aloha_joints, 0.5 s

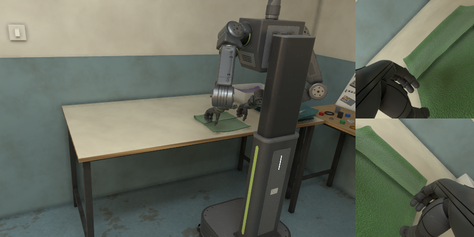R joints -27 22 -46 115 -45 -57 65, 249 -73 45, 11 0 -99, 99 0 11, 35, tips 13 16 104, 18 63 105, 3 63 105, -11 63 102, -23 66 92. L joints -37 25 -31 120 -39 -46 59, 244 137 44, 11 0 -99, -99 0 -11, 35, tips 13 -16 104, 18 -63 105, 3 -63 105, -11 -64 102, -23 -65 92. Torso joints 870. Base. Camera -1074 1058 658, 83 -43 -36, -44 -89 6
[-0.650, 0.438, -0.549, 2.087, -0.675, -0.809, 1.029, 0.43, 0.013, -0.016, 0.104, 0.018, -0.063, 0.105, 0.003, -0.063, 0.105, -0.011, -0.064, 0.102, -0.023, -0.065, 0.092, -0.475, 0.383, -0.799, 2.016, -0.779, -0.997, 1.135, 0.44, 0.013, 0.016, 0.104, 0.018, 0.063, 0.105, 0.003, 0.063, 0.105, -0.011, 0.063, 0.102, -0.023, 0.066, 0.092, 0.870, 0.000, 0.000, 0.000]

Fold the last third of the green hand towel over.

[-0.749, 0.452, -0.568, 2.084, -0.755, -0.800, 1.098, 0.43, 0.012, -0.016, 0.104, 0.018, -0.063, 0.106, 0.003, -0.064, 0.105, -0.010, -0.064, 0.102, -0.023, -0.065, 0.092, -0.571, 0.397, -0.820, 2.015, -0.836, -0.989, 1.188, 0.44, 0.013, 0.016, 0.104, 0.018, 0.063, 0.105, 0.003, 0.063, 0.105, -0.011, 0.064, 0.102, -0.023, 0.065, 0.092, 0.871, 0.000, 0.000, 0.000]
